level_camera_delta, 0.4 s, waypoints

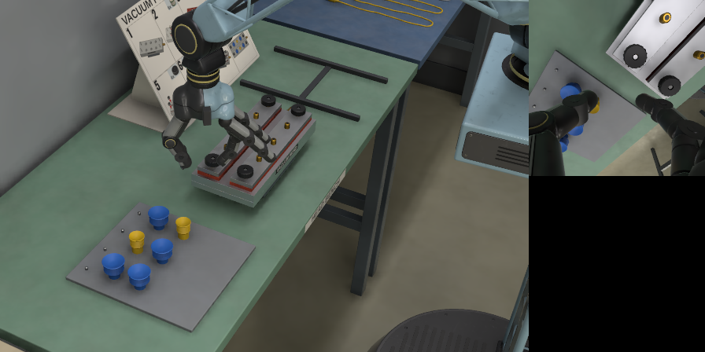R -66 1008 1329, 2 100 0, 99 -2 16, 48, tips 0 -37 176, 30 124 157, 0 35 178, -30 125 157. Base. Camera 1144, 3 62 78, 100 -5 0

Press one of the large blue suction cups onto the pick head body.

R447510384499483499501t500500500i500500500m500500500r500500500 B500500500
